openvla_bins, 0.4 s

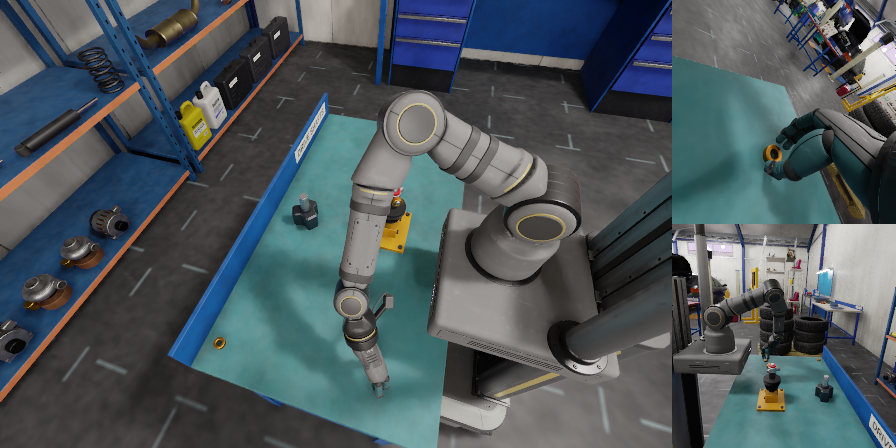R 83 320 661, 4 59 80, 32 75 -57, 28, tips 13 19 105, 18 59 106, 3 60 105. Base. Camera 747, -4 -59 -81

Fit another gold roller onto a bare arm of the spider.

128 131 131 128 128 128 68 128 130 128 128 125 128 128 126 128 128 128 128
